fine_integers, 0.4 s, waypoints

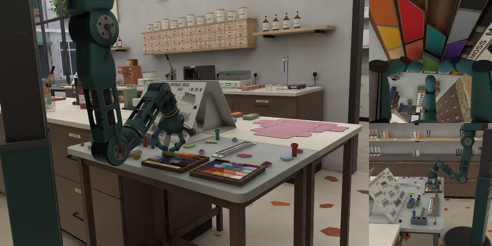R 319 181 35, -18 25 -95, -98 -12 15, 24, tips 0 -24 137, 21 12 137, -11 6 132. Base. Camera -49 -967 362, 36 92 -18, 93 -37 -5
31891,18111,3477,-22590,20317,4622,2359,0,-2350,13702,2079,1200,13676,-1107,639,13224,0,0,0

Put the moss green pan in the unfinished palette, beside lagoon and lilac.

31658,18031,2958,-22705,20114,4764,861,0,-1702,13322,1279,700,13208,-1083,656,13229,5,-1,-2
